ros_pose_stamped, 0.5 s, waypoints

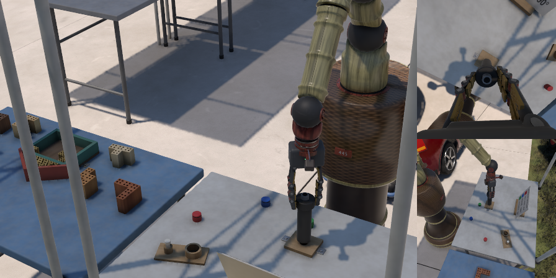R 647 46 970, 0 0 -100, 51 -86 0, 54. Camera 2031 597 2070, -73 -45 -52, -50 86 -5
pose: {position: {x: 0.6475, y: 0.0455, z: 0.9702}, orientation: {x: -0.965, y: -0.264, z: 0.001, w: 0.001}}
gripper: {position: 0.0538}

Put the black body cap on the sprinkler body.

pose: {position: {x: 0.6486, y: 0.0451, z: 0.9685}, orientation: {x: -0.982, y: -0.189, z: 0.002, w: 0.000}}
gripper: {position: 0.0659}
